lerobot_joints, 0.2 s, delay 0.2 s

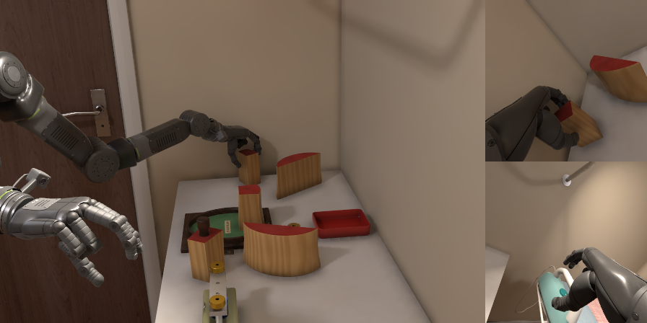R joints 35 33 -48 133 -14 -82 57, 483 -122 281, 64 0 -77, 77 0 64, 70, tips 15 4 125, 23 89 126, 6 89 125, -10 40 66, -22 39 59. L joints 13 36 50 64 13 -40 -4, 350 812 84, 18 32 -93, -56 -74 -37, 59, tips 15 -10 124, 24 -84 126, 6 -84 125, -10 -40 66, -22 -39 59. Torso joints 340. Base. Camera 877 -663 653, -32 88 -35, 94 32 -6
{"right_j1.pos": 34.8, "right_j2.pos": 33.2, "right_j3.pos": -48.4, "right_j4.pos": 132.6, "right_j5.pos": -14.3, "right_j6.pos": -82.1, "right_j7.pos": 57.2, "right_grip.pos": 73, "right_thumb_x.pos": 15.0, "right_thumb_y.pos": 4.3, "right_thumb_z.pos": 124.7, "right_index_x.pos": 23.3, "right_index_y.pos": 89.2, "right_index_z.pos": 125.7, "right_middle_x.pos": 6.3, "right_middle_y.pos": 89.1, "right_middle_z.pos": 125.4, "right_ring_x.pos": -9.7, "right_ring_y.pos": 40.4, "right_ring_z.pos": 66.2, "right_little_x.pos": -21.6, "right_little_y.pos": 38.8, "right_little_z.pos": 59.1, "left_j1.pos": 12.5, "left_j2.pos": 35.6, "left_j3.pos": 50.3, "left_j4.pos": 63.6, "left_j5.pos": 12.9, "left_j6.pos": -40.3, "left_j7.pos": -4.2, "left_grip.pos": 61, "left_thumb_x.pos": 15.0, "left_thumb_y.pos": -10.0, "left_thumb_z.pos": 124.3, "left_index_x.pos": 23.8, "left_index_y.pos": -83.5, "left_index_z.pos": 125.5, "left_middle_x.pos": 6.2, "left_middle_y.pos": -83.8, "left_middle_z.pos": 125.3, "left_ring_x.pos": -9.9, "left_ring_y.pos": -40.2, "left_ring_z.pos": 65.8, "left_little_x.pos": -21.6, "left_little_y.pos": -38.9, "left_little_z.pos": 59.5, "t1.pos": 339.8, "forward.pos": 0.0, "left.pos": 0.0, "turn_left.pos": 0.0}

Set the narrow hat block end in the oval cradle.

{"right_j1.pos": 34.8, "right_j2.pos": 33.2, "right_j3.pos": -48.4, "right_j4.pos": 132.6, "right_j5.pos": -14.3, "right_j6.pos": -82.1, "right_j7.pos": 57.2, "right_grip.pos": 73, "right_thumb_x.pos": 15.1, "right_thumb_y.pos": 4.1, "right_thumb_z.pos": 124.8, "right_index_x.pos": 23.3, "right_index_y.pos": 89.4, "right_index_z.pos": 125.7, "right_middle_x.pos": 6.3, "right_middle_y.pos": 89.5, "right_middle_z.pos": 125.4, "right_ring_x.pos": -9.7, "right_ring_y.pos": 40.4, "right_ring_z.pos": 66.3, "right_little_x.pos": -21.4, "right_little_y.pos": 38.8, "right_little_z.pos": 59.1, "left_j1.pos": 12.4, "left_j2.pos": 35.6, "left_j3.pos": 50.4, "left_j4.pos": 63.7, "left_j5.pos": 12.9, "left_j6.pos": -40.3, "left_j7.pos": -4.2, "left_grip.pos": 50, "left_thumb_x.pos": 15.0, "left_thumb_y.pos": -15.0, "left_thumb_z.pos": 124.3, "left_index_x.pos": 23.7, "left_index_y.pos": -77.6, "left_index_z.pos": 125.6, "left_middle_x.pos": 6.2, "left_middle_y.pos": -77.8, "left_middle_z.pos": 125.4, "left_ring_x.pos": -9.8, "left_ring_y.pos": -40.3, "left_ring_z.pos": 66.4, "left_little_x.pos": -20.8, "left_little_y.pos": -39.0, "left_little_z.pos": 59.5, "t1.pos": 339.8, "forward.pos": 0.0, "left.pos": 0.0, "turn_left.pos": 0.0}
